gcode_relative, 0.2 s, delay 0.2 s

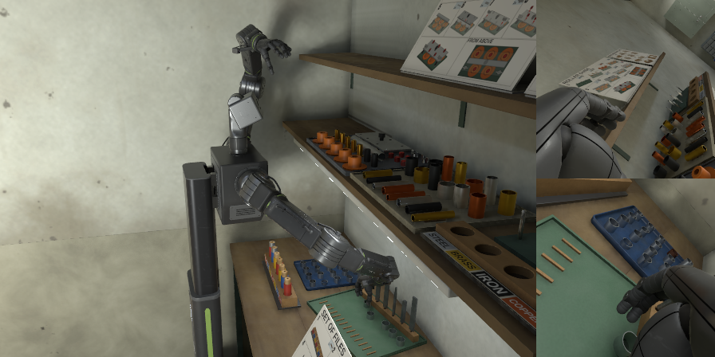R 440 -276 879, -2 4 -100, -10 99 4, 45, tips 13 10 104, 20 68 105, 6 68 105, -8 33 55, -17 32 50. L 180 -84 1701, 30 -53 -80, -18 79 -59, 81, tips 13 10 103, 18 -89 104, 3 -90 105, -11 -90 102, -24 -88 86. Base. Camera -227 -1563 1816, 23 92 -32, 97 -25 -2

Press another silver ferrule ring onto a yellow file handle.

T1 G91 G1 X-0.2 Y-0.5 Z-0.6 A-0.3 B-0.1 C-0.2 S44.9
